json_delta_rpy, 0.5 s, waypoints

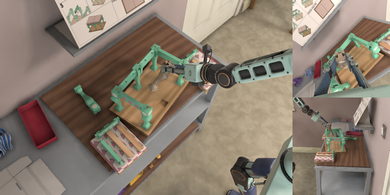R 611 -53 1063, 80 -10 -59, -40 -82 -41, 33. Base. Camera 314 574 1966, 28 -44 -85, -82 -57 2

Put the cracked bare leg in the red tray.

{"arm": {"position": {"x": 32.2, "y": 63.7, "z": 20.5}, "rotation": {"roll": 40.0, "pitch": 0.5, "yaw": -29.5}, "grip": 0.00}, "base": {"forward": 0.2, "left": -0.1, "turn_left": 0.0}}
